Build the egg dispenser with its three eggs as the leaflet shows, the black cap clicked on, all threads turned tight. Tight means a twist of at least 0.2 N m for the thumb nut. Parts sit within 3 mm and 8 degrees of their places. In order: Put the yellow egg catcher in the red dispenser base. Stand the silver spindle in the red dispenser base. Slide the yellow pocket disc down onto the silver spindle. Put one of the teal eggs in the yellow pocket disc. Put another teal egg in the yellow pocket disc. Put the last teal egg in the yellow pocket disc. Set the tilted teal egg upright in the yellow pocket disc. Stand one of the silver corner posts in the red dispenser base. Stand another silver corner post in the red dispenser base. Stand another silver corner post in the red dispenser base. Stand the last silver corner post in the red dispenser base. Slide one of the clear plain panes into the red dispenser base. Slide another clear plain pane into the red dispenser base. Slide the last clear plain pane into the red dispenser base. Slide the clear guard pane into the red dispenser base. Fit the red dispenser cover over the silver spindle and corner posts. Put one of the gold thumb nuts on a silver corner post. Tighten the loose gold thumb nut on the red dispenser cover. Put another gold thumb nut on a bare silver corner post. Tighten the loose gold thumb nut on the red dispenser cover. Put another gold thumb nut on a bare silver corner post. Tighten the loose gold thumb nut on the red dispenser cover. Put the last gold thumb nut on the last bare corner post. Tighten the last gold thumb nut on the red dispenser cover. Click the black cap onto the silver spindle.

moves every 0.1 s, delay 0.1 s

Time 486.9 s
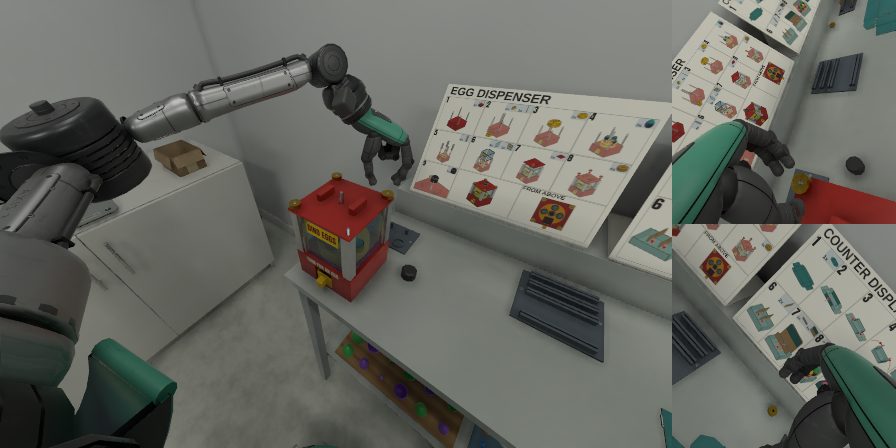C541 R649564277499600499544502590073t515503624i524589625m506592625r490541566l478539560e619537176 L518559356501600500401501489031t515476625i524430625m506430625r490459566l478461559e423524314 E525534

R523533510500535499500t500513500i500488500m500488500 L443496506500483500500e456501476
R524533510500535499500t500501500i500499500m500499500 L442498506500483500500
R525533510500535499500t501510499i500495500m500495499r500500498l501500498 L443497506499484500500
R525533510500535499500t500501500i500497500m500497500r500499500l501500500 L444497505499484501500
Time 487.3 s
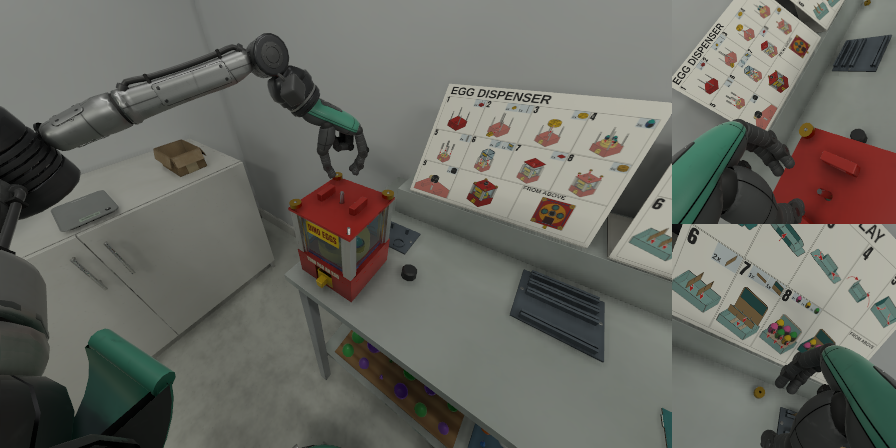C541 R659578281499600499582502558046t515517624i524576625m506579625r490541566l478539560e621530183 L496556358502600501406502467031t515476625i524430625m506430625r490459566l478461559e405524304 E525534

R525533510500535499500t500503500m500495500e507495542 L444497505500483501500
R525533510500534499500t500504500i500497500m500498500r500500501e505511545 L443496506500483500500e484506484
R524535509500535499500t501517496i499491498m500493498r500501498l500500498e502514549 L443497506499483500500e475508472
R525533511500535499500t500499500i500501500m500499500r500501500l499500500 L443497505500483500500
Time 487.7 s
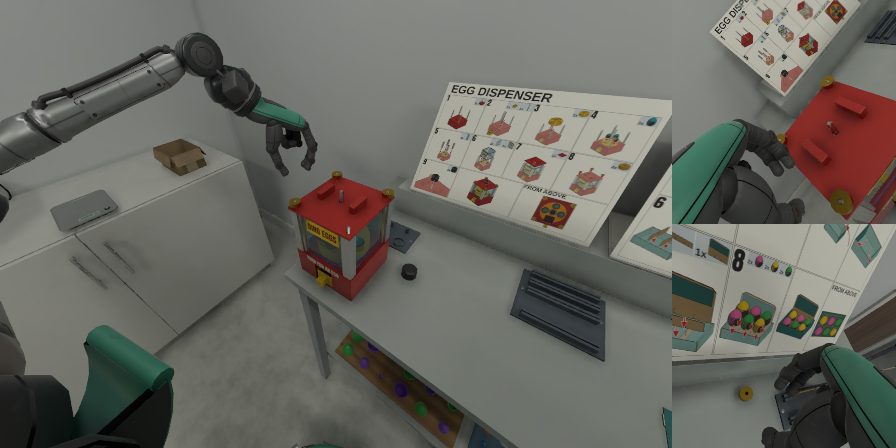C541 R668589284499600500598501518040t515519624i524574625m506575625r490540566l479539560e623526200 L474555360501600501415501447031t515476625i524430625m506430625r490459566l478461559e392528292 E525534

R522533510500531500500t500495501l500500501 L445497505500484501500
R518534507500527499500r500500501l500500501 L450498505500486501500
R512530505500518499500 L461497504500489501500
R505523503 L473498502499492501500
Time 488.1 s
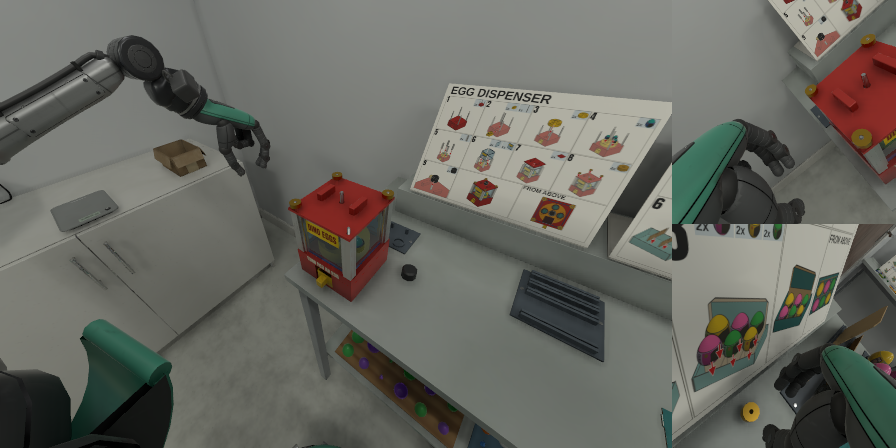C541 R679606289500600500594500467038t515521624i524574625m506574625r490541566l479539560e621532222 L449554362502600501432502427031t515476625i524430625m506430625r490459566l478461559e385533281 E525534

R501514500500502500500 L485498501500495500500
L494499500500498500500
hold
hold
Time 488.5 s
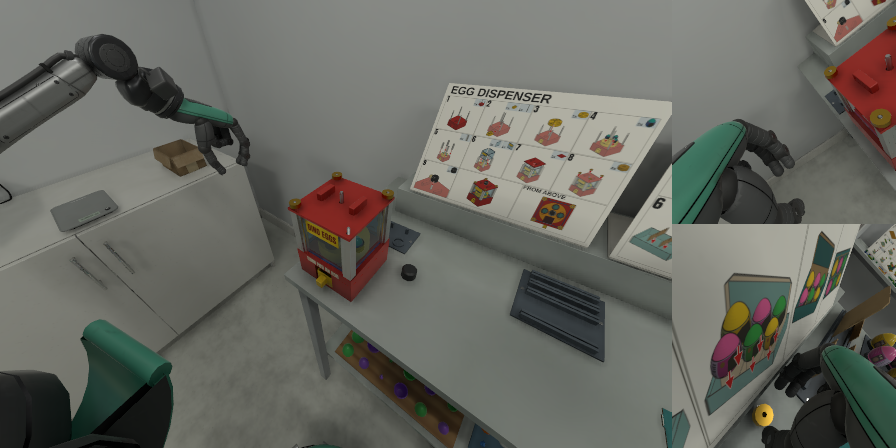C541 R680613289500600500592500460039t515520625i524574625m506574625r490541566l479539560e619536227 L441553362501600501438501421031t515476625i524430625m506430625r490459566l478461559e383534278 E525534

hold
hold
R500505500
R500512500
